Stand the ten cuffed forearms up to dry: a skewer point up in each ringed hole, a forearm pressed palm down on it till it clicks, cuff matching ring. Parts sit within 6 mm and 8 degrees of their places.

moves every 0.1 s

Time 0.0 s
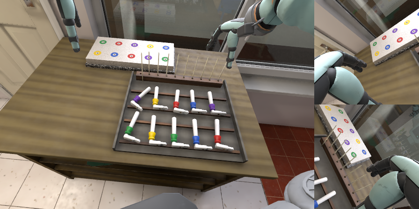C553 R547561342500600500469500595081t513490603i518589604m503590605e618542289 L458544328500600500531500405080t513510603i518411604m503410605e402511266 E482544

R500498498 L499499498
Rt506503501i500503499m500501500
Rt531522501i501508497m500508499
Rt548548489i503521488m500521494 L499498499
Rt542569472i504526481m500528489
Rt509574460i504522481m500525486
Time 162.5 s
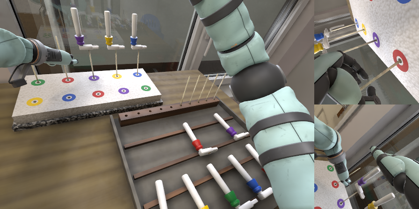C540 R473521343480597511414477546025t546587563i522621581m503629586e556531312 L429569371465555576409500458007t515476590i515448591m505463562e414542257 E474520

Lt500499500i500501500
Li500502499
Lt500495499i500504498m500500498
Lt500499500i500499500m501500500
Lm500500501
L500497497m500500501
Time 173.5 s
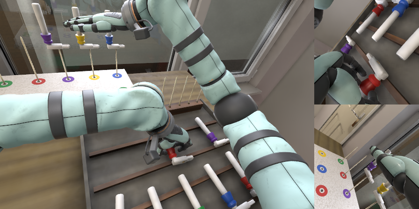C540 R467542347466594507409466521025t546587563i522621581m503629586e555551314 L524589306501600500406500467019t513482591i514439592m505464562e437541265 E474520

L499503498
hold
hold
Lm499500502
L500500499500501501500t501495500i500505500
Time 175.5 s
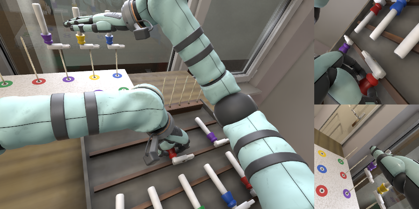C540 R467542347466594507408466521025t546587563i522621581m503629586e555551314 L524590306500600500405500468009t515478591i515448591m505463555e438542265 E474520

L500485499m500500498
L499470499502500501500
L494466500508500503500
L488469502514499506500
L481474505517499507500m500499499
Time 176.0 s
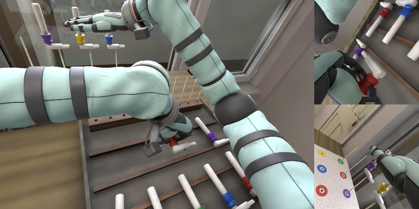C540 R467542347466594507409466521025t546587563i522621581m503629586e555551314 L520576308493599515406499467009t515477591i515448591m506463554e436532264 E474520

L476480508518499507500
L473484510518499507500
L473485510517499507500
L476487509515499506500e485489492
L481488507513499505500e488491493
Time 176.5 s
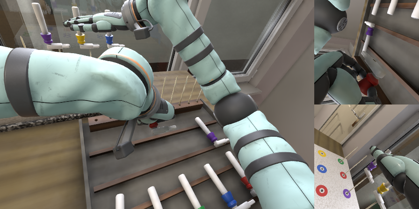C540 R467542347466594507408466521025t546587563i522621581m503629586e555551314 L507567314482588544406498465009t515477591i515448591m505462553e427523259 E474520

L490492503508500503500e493499497
L497496500
hold
hold
L500499498
B500501500
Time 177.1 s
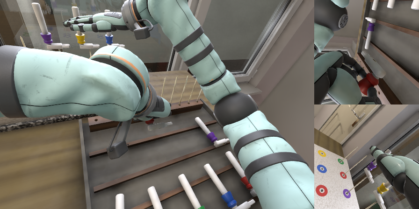C540 R467542347466594507409466521025t546587563i522621581m503629586e555551314 L505566315480585548406498465009t515477591i515448591m505462553e425522258 E474520

B500508500
B500521499
Lt498495497 B500535499
B500546499
B499554499
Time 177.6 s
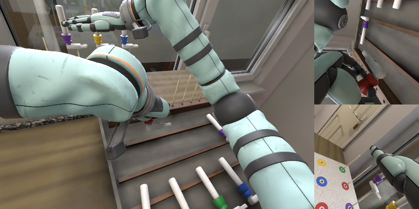C540 R466542346466594507408466521025t546587563i522621581m503629586e557551315 L504566315480585548406498465009t514477591i515448592m505462553e426522259 E474520

B499557499
B500555500
B500549500
B500539500
B500525500
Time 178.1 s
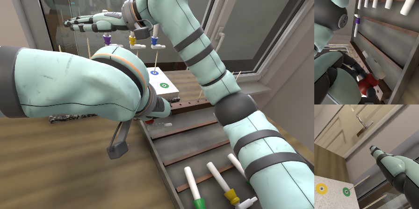C540 R467542347467594507408466521025t546587563i522621581m503629586e558551315 L505566315481585548406499465009t513477591i515448592m505462553e428522259 E474520

B500511500
hold
hold
hold
hold
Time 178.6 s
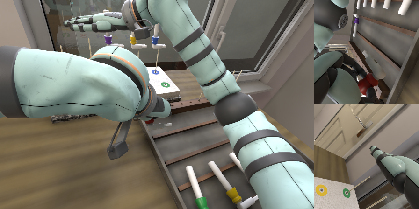C540 R467542347466594507409466521025t546587563i522621581m503629586e555551313 L505566315480585548406498465009t513477591i515448592m505462553e424522258 E474520

hold
hold
hold
E499500
E488500
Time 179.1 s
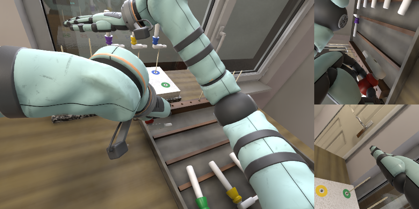C540 R466542347466594507408466521025t546587563i522621581m503629586e555551314 L505566315480585548406498465009t513477591i515448592m505462553e425522258 E474520

E472500
E463500
E470500
hold
hold
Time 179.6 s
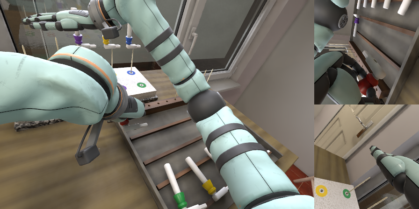C538 R451542341466594502406466509025t546587563i522621581m503629586e543552320 L493567315474585545412498453009t513477591i515448592m505462553e421523247 E466520

hold
hold
hold
Lt500495496i501507497
R500497499 L499498499
R502489505501502500500 L490493505503500502500
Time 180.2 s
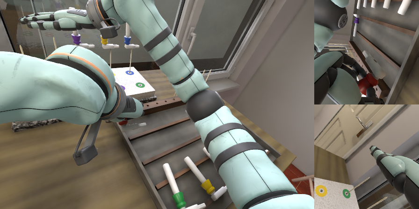C538 R450542341466594502406466508025t546587563i522621581m503629586e542552321 L491567315473585545412498452009t513477590i515447592m505462553e421523247 E466520

R504479512502505500500 L480487513507499504500
R512471517502508500500 L471481519511499506500
R520465520503510500500 L465478523513499507500
R526463520503511501500 L461477525514499508500
R529463520503511501500 L459478525515499509500
